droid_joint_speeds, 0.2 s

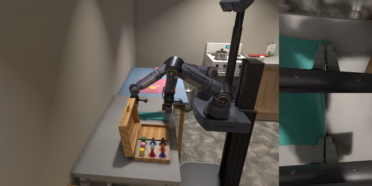R joints -28 84 -27 46 10 60 17, 613 17 18, -1 0 -100, 0 100 0, 2. L joints -7 61 23 113 -71 42 87, 366 20 19, 0 0 -100, 0 100 0, 2. Torso joints 579. Base. Camera 436 1380 783, 9 -92 -38, -99 -10 0

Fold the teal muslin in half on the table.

[0.00, 0.00, 0.00, -0.01, 0.00, 0.01, 0.00, 0.82, 0.00, 0.00, 0.00, 0.00, 0.00, 0.00, 0.00, 0.82, 0.000, 0.000, 0.000, 0.00]
